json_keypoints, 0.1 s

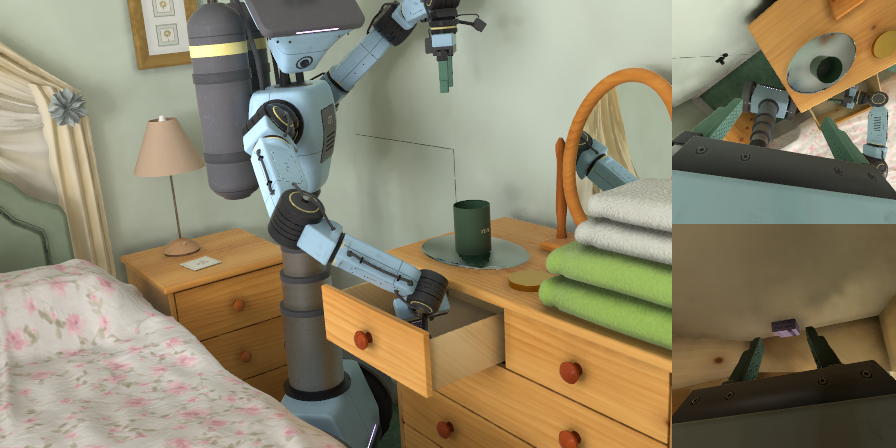R 349 -340 40, -25 75 -61, -92 -37 -9, 60. L 418 -53 524, 0 0 -100, 0 -100 0, 110. Camera 584 -1906 720, -24 93 -27, 97 22 -9
{"right": {"points": [378.6, -430.2, 113.5, 385.9, -324.8, 43.9, 312.4, -354.5, 36.7]}, "left": {"points": [418.5, -52.7, 644.2, 418.4, -117.7, 524.2, 418.5, 12.3, 524.2]}}

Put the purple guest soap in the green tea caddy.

{"right": {"points": [378.3, -430.2, 114.1, 385.8, -325.0, 44.4, 312.4, -354.6, 37.2]}, "left": {"points": [418.3, -52.7, 644.1, 418.2, -117.7, 524.1, 418.3, 12.3, 524.1]}}
